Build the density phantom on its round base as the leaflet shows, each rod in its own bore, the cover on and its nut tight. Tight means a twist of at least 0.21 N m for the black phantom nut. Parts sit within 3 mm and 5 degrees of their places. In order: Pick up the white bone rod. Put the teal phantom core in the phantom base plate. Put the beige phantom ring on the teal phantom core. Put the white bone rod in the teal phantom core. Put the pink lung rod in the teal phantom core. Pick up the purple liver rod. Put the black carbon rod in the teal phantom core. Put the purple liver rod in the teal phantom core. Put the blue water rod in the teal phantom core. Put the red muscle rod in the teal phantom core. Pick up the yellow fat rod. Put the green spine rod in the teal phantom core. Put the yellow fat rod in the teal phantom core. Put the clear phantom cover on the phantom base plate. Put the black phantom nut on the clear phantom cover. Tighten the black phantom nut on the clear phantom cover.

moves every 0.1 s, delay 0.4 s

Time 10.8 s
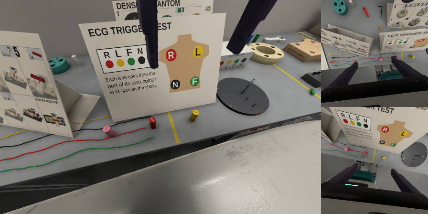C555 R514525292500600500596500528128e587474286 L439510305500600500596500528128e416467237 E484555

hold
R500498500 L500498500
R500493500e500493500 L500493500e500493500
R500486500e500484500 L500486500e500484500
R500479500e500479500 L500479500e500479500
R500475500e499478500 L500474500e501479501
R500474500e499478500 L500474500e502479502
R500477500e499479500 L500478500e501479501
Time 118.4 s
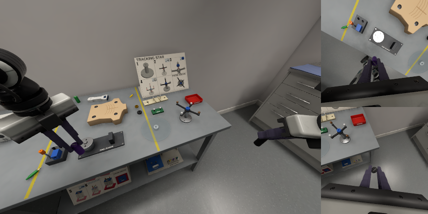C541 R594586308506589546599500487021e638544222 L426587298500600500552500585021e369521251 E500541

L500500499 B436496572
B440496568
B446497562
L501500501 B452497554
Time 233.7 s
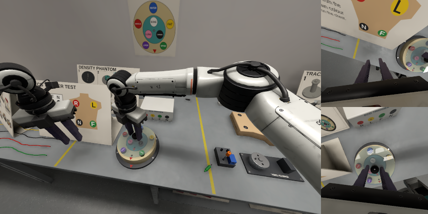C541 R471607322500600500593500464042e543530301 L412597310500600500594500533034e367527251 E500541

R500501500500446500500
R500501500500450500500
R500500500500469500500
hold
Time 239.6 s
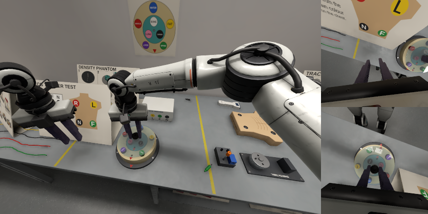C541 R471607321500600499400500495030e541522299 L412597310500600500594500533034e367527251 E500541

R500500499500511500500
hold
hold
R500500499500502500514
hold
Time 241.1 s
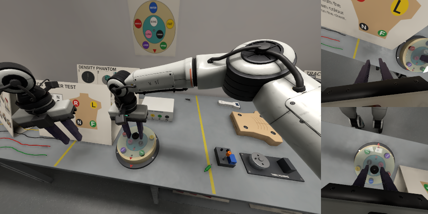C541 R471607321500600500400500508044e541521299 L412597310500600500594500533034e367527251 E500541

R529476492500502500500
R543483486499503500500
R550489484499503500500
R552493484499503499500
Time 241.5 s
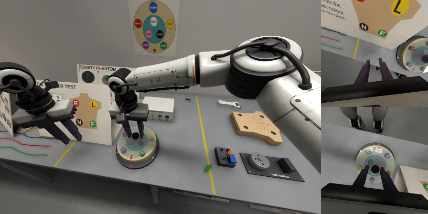C541 R474602320500600500400500508044e544518299 L412597310500600500594500533034e367527251 E500541

R553496484499503499500
R553496484499503499500
R553496483499503499500
R553495483499503499500e549491479
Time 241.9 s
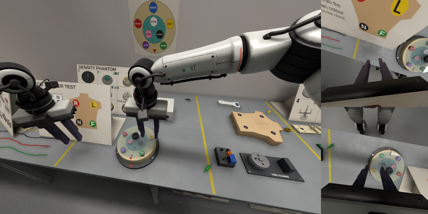C541 R494596314499600500401499513044e565510298 L412597310500600500594500533034e367527251 E500541

R553495484500503499500
R552495484500503499500
R553496484499503499500
R553496484499503499500
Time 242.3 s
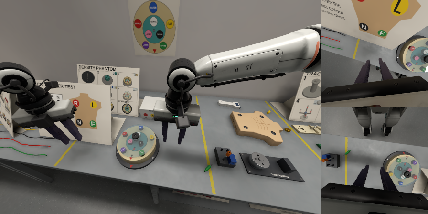C541 R517594307499600500401499517044e588506291 L412597310500600500594500533034e367527251 E500541

R553496484499503499500
R553496484499503499500
R551496484499503499500e539517455
R547496485500503499500e533519455
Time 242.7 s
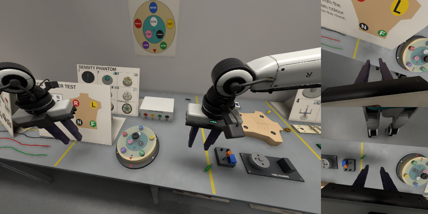C541 R539592300499600500402499522044e609508277 L412597310500600500594500533034e367527251 E500541

R537497488
R526498492499501499500
R514499497
hold
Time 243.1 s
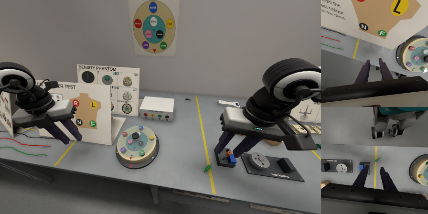C541 R561590294499600501403499526044e627516258 L412597310500600500594500533034e367527251 E500541

hold
hold
hold
hold
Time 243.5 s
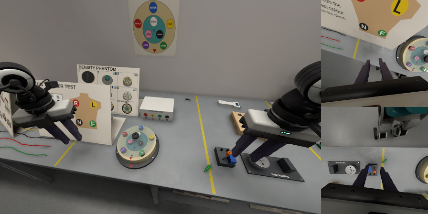C541 R568589292499600500404499527044e631520251 L412597310500600500594500533034e367527251 E500541

hold
hold
hold
hold
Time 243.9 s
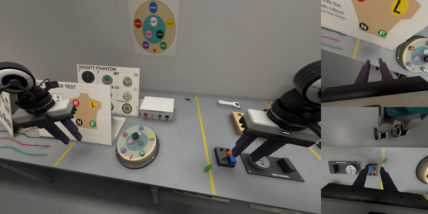C541 R568590292500600500404500527044e631520251 L412597310500600500594500533034e367527251 E500541

hold
hold
hold
hold
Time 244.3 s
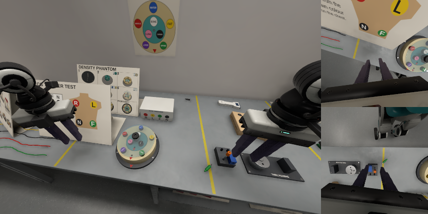C541 R568590292500600500404500527044e631520251 L412597310500600500594500533034e367527251 E500541

done
